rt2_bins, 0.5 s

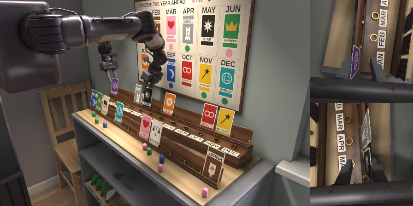R 609 -24 1054, -8 43 -90, 100 0 -9, 37. L 609 287 1055, -8 -42 -91, -100 0 8, 36. Base. Camera -184 -898 1428, 65 67 -36, 71 -71 -2

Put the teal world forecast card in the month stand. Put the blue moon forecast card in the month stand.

0 125 129 157 128 128 128 169 124 128 156 128 128 128 172 128 128 128
